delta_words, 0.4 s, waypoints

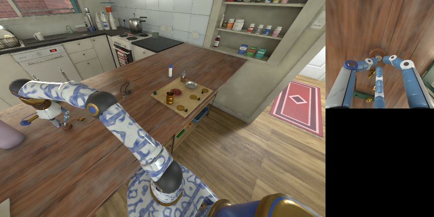R -563 491 379, -19 97 13, -49 -21 84, 18, tips 0 -15 144, 16 8 146, -16 8 146. Base. Head -46 46. Camera 556, 0 72 70, 100 0 0

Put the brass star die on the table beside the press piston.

R left 1 up 17 near 1 tipaway 0 open 5t500496502i501502500m498502501 B500500500 E501500
